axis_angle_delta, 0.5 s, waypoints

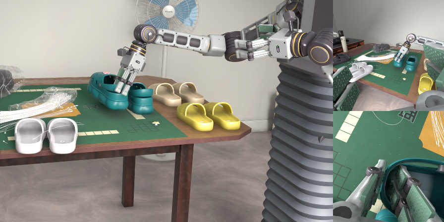R 643 -516 115, 43 12 -89, 14 -99 -6, 19. L 447 66 390, 45 -89 -7, -84 -45 29, 112. Camera 1184 1325 585, -36 -89 -28, -93 36 6

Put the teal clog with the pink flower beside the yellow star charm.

right position: -7.7 15.4 0.4; rotation: 0.00 0.00 1.00 33.1; gripper: 0.0
left position: 0.0 0.0 0.0; rotation: -0.53 -0.76 0.38 0.1
